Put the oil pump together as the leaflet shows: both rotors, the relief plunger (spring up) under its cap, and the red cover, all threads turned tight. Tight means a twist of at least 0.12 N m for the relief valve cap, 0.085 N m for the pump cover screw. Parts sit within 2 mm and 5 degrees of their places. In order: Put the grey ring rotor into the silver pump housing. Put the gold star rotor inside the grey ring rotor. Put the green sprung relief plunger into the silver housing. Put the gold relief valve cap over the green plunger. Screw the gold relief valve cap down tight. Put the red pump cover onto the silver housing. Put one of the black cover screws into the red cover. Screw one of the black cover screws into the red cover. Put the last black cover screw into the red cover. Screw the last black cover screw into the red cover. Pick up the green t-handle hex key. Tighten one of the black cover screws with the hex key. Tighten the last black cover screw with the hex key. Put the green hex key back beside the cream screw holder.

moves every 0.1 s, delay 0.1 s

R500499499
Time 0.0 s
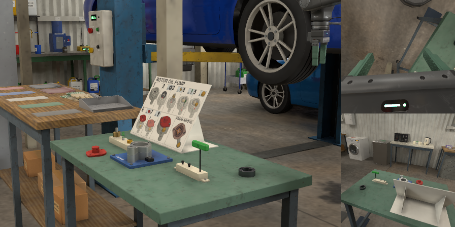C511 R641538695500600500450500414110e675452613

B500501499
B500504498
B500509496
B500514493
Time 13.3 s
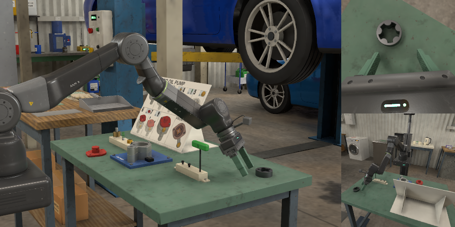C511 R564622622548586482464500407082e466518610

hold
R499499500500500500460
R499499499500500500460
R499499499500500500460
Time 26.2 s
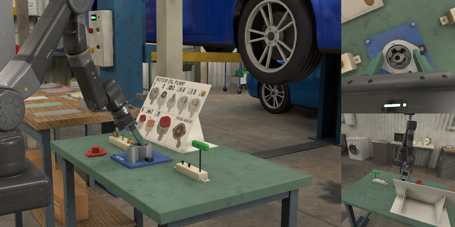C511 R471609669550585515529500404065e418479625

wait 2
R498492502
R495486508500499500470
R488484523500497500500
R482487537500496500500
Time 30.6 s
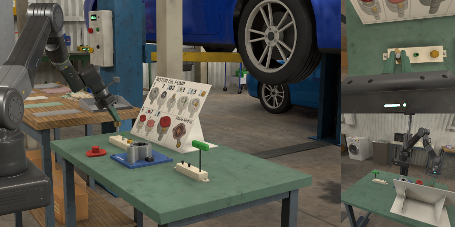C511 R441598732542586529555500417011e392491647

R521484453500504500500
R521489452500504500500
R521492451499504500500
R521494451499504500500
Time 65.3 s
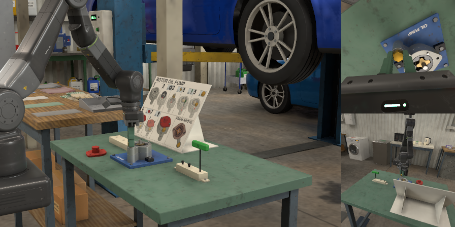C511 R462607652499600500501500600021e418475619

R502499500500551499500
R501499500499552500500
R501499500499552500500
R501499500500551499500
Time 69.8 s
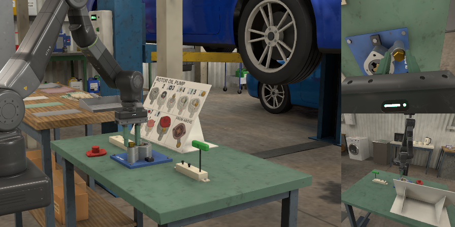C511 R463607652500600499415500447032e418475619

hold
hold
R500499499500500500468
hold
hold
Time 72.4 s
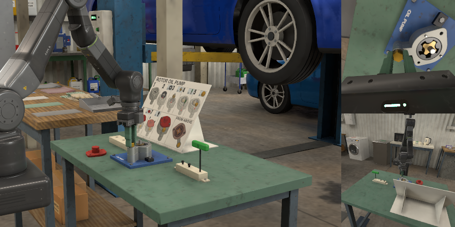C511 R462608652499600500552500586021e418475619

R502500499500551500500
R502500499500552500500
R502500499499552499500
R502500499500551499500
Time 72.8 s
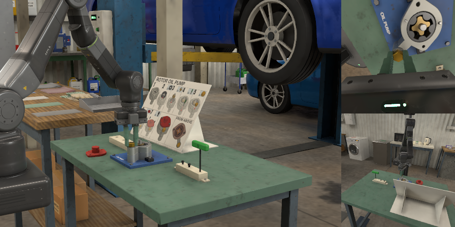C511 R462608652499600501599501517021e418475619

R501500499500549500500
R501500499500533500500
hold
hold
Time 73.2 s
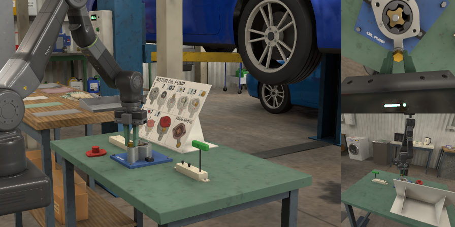C511 R462608652500600501593501463021e418475619

hold
R500499499
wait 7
R499499499500500500511
hold
hold
hold
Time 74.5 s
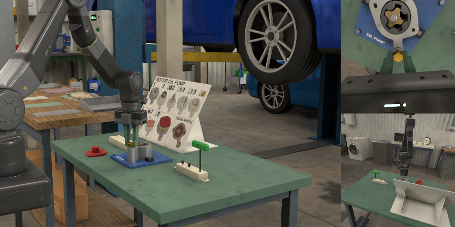C511 R462608652500600501592500461032e418474619

hold
hold
R500500499500497500500
R501500499500478500500
R501499499500458500500
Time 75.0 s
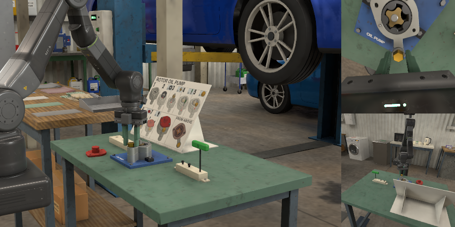C511 R462608652500600500597501474032e418475619

R500499499500449500500
R500499499500447500500
R500500499500446500500
R500500499501446500500
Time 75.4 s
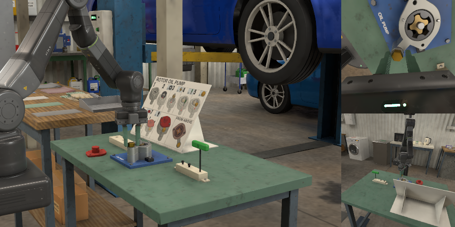C511 R463608652500600500587501550032e418475619

R499499499501447500500
R499499499500447500500
R499499499500447500500
R500499499500447500500
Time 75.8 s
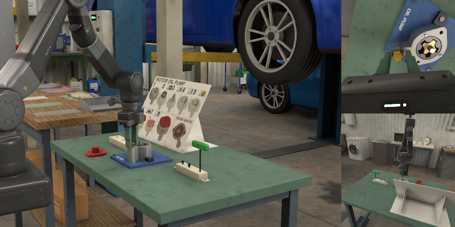C511 R462608652500600500524500597032e418475619

R500499499500446500500
R500500499500446500500
R499500499500447500500
R499499499500447500500
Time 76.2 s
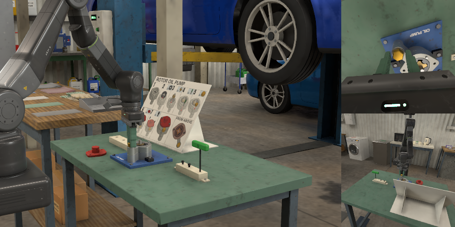C511 R462608652500600500447500585032e418475619

R499499499500447500500
R500499499500447500500
R500499499500446500500
R500499499500446500500
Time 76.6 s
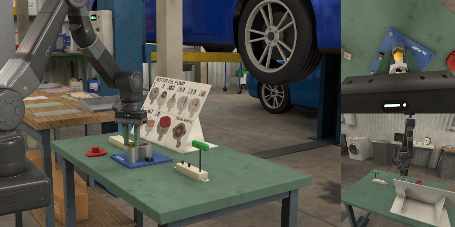C511 R462608652500600500405500531032e418475619

R500499499500447500500
R499499499500449500500
R499500499500459500500
R500500499500472500500
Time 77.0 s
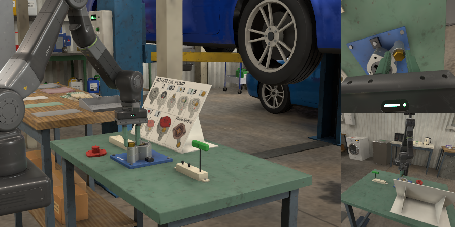C511 R462608652500600500410500456032e418475619

R500499499500486500500
R500499499500495500500
hold
R499499499501500500468
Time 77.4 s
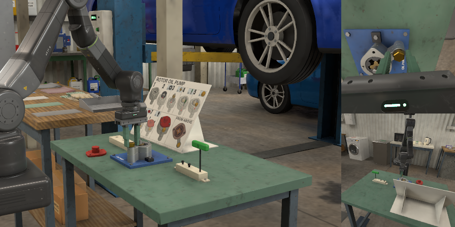C511 R463608652500600499420500439032e418475619

hold
hold
hold
R500500500
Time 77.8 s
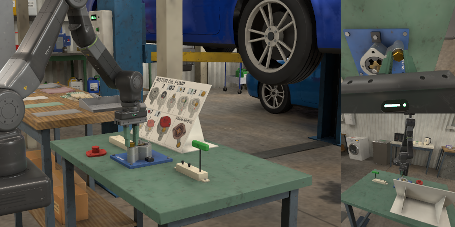C511 R462608652500600500420500440021e418474619

hold
R501500500500504499500
R501500500500522499500
R501500500500541500500
R501500500500549500500
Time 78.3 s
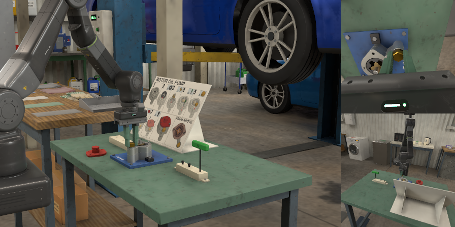C511 R462608652500600500413500451021e418475619

R501500500500551500500
R501500501500552500500
R501500501500552500500
R501500501500552500500
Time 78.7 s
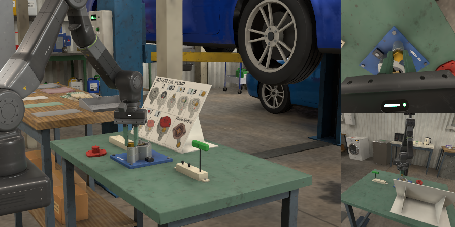C511 R462608652500600500403500523021e418475619

R501500500500552499500
R502500500500552499500
R502500500500552500500
R502500500500552500500
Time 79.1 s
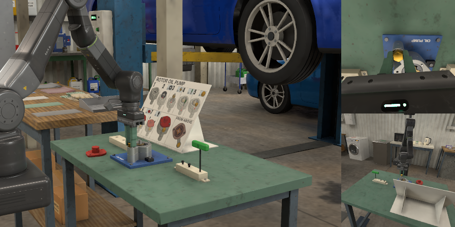C511 R462608652499600500454500589021e418475619

R502500500500552499500
R502500500500552499500
R502500500500552500500
R502500500500551500500
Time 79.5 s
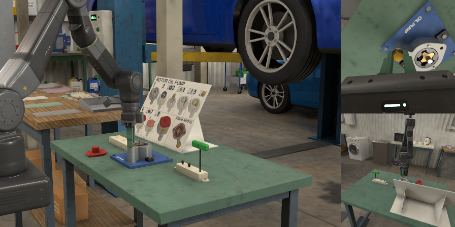C511 R462608652499600500529500596021e418475619

R502500500499551500500
R502500499499552500500
R502500499500550499500
R502500499500539499500
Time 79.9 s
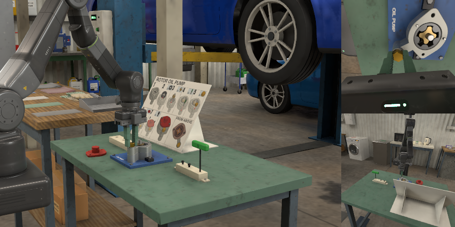C511 R462608652499600500587501549021e418475619

R502500499500528499500
R501500499500523499500
R501500499500522499500
R501500499499522499500
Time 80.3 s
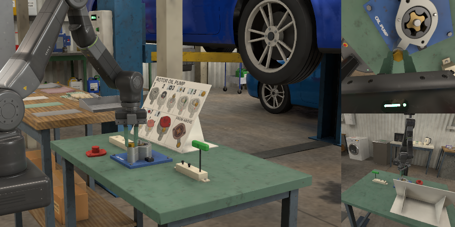C511 R462608652499600501599501514021e418475619

R501500499499521500500
R501500500500515500500
hold
hold
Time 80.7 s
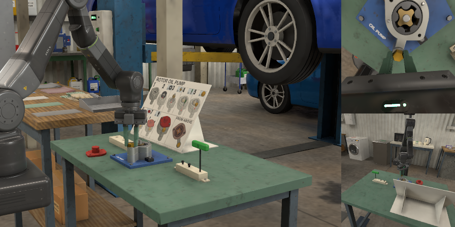C511 R462608652499600500599501489023e418475619

R500499499500500500500
hold
hold
hold
R500499499500500500515
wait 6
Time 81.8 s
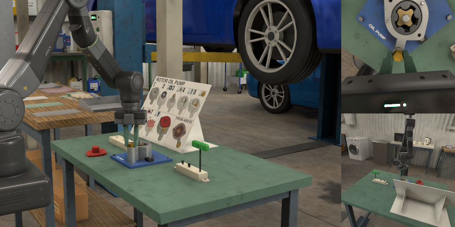C511 R462608652499600500599501488023e418475619

hold
hold
hold
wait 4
R499500499501502499500
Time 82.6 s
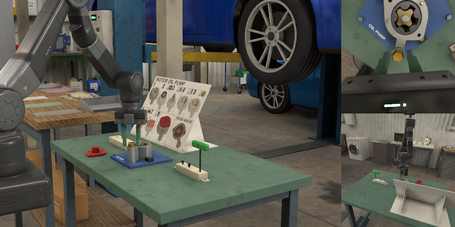C511 R462608652499600500599501488038e418475619

hold
hold
R499499499
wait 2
R500493499
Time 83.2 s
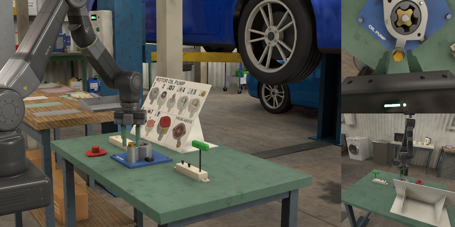C511 R462608652500600500599500487038e418475619

R499485500500500500519
R491482507503496501500
R481484517506492503500
R474489524508489504500
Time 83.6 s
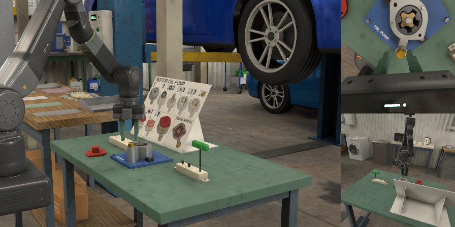C511 R458601656498600505600502492041e414471616

R470495528509487504500
R468500529510486503500
R468502529511486503500
R468504529512487503500
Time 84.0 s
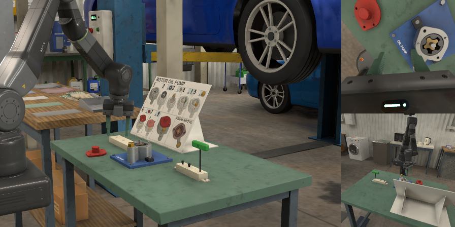C511 R446601667492598516599506511057e410470617

R469506529512487502500
R469508528512486502500
R469509528512486502500
R471513526512488501500
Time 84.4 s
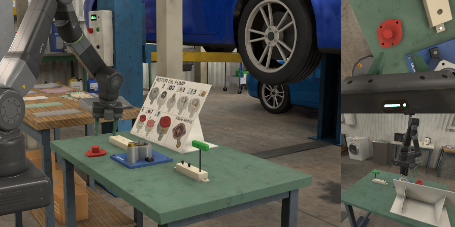C511 R433604679484594530595506532057e406472622

R472516524512489500500
R480516517509491500500
R489514510505495500500
R495509503503498500500
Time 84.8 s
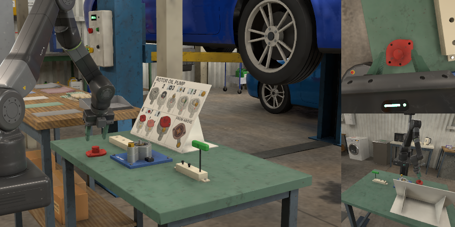C511 R423611689479589540589501546057e406476628

R498503500
hold
hold
R500504498
R501510498
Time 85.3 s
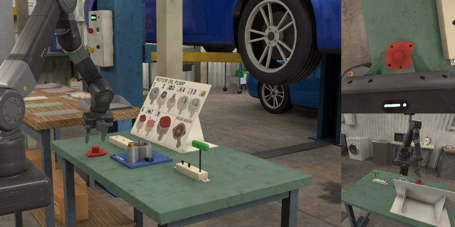C511 R422612690479589541588500547057e406478630

R501514498
R500515498
R500514499500500501500
R500511499
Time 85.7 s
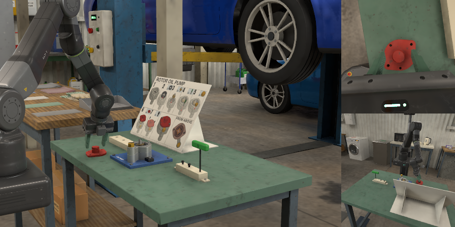C511 R422619689478589541588500547057e409483634

R499506498500500500500
R499501498
hold
R500498499500500500460
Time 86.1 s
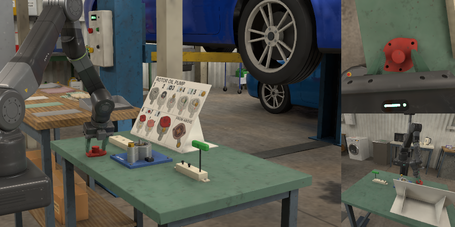C511 R422622689478589541588500547057e410484635

R500499499500500500460
R500499499500500500460
R500499499500500500460
R499499499500500500471
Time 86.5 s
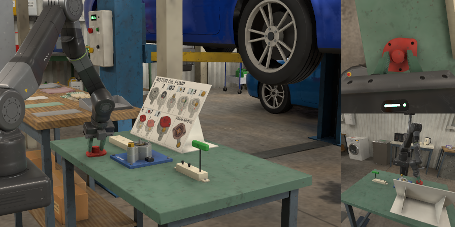C511 R423622689478589541589501547029e410484635

hold
hold
hold
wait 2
R501491498501495497500
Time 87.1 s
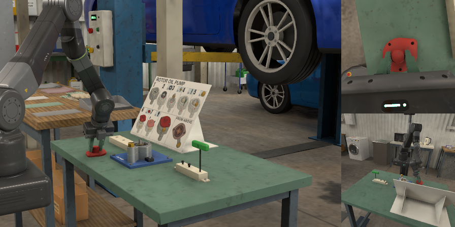C511 R422622689478589541589501547029e410484635

R503483497502488492500
R507478496502476485500
R511478494502465478500
R514480493502459476500
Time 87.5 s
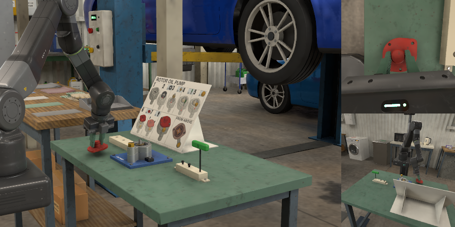C511 R425614688484592537566482573029e405478631

R515483492501458476500
R516485492499457476500
R516485492498457477500
R517485491496456478500
